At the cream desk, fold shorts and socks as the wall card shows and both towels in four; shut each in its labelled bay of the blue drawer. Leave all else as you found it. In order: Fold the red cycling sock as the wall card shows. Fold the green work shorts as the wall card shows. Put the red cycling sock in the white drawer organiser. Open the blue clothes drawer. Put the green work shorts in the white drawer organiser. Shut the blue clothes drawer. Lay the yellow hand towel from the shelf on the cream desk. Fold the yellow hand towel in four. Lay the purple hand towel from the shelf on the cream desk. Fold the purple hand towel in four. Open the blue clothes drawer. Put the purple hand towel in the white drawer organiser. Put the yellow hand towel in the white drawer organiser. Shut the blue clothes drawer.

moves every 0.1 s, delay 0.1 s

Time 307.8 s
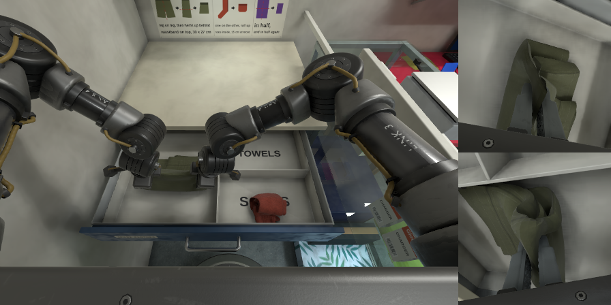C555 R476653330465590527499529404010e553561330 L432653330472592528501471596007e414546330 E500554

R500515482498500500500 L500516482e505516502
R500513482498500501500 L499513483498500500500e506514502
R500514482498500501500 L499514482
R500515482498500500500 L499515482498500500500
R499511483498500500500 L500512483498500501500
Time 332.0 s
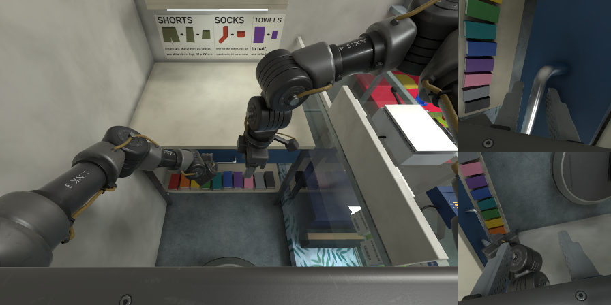C555 R516624326486599500500500400056e582532329 L480697378501572570500430572028e436597321 E500555

L500487493e485497501
L501486488
L500484486
L500484485499500500500
L498480484496498499500
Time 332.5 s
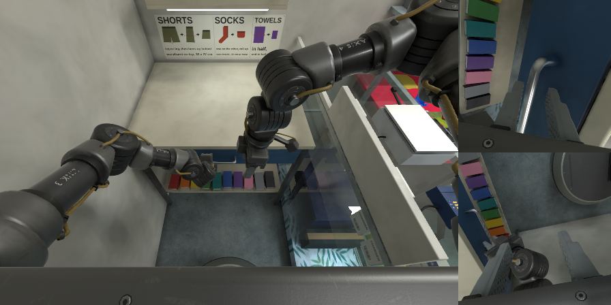C555 R516624326486599500500500400056e582532329 L480689373501571570501430571028e429594322 E500555

L497476481493497498500
L494473480491497497500
L493472480490497497500
L492471482490496498500
L492471483490496498500
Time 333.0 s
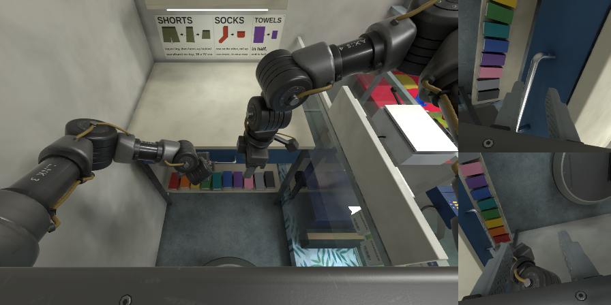C555 R516624326486599500500500400056e582532329 L477677363501581559494441581028e418590322 E500554

L490470484490496498500
L489470484490496497500e490481506
L489471484490496498500e493477508
L489470484490496498500e494470510
L488468484491494497500e496460511
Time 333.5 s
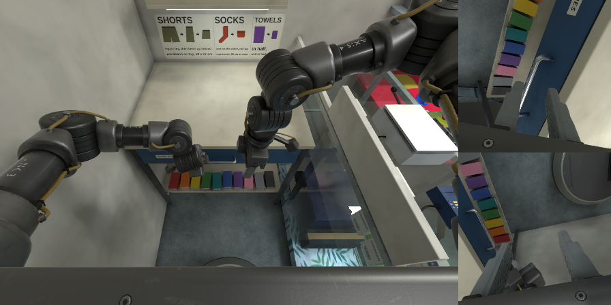C555 R516624326486599500500500400056e582532329 L473663356502588547488454588028e412580325 E500555

L487466483493492497500e496453512
L485463483494490497500e498448510
L485462483494490497500e496447507
L484462485494490497500e493443505
L483463486494490497500e492444500
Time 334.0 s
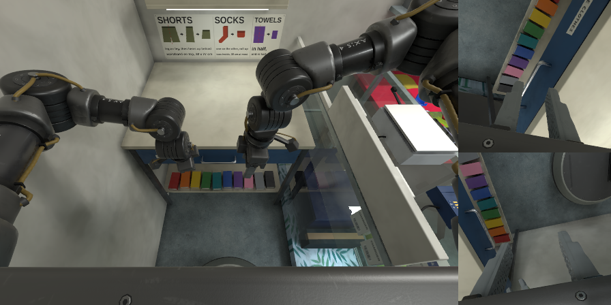C555 R516624326486599500500500400056e582532329 L466645348501593538473464589028e409556329 E500554

L483462486494490497500e491443496
L483462485494490497500e490443492
L483462485494490497500e488451489
L484464486494490497500e485463487
L490477491
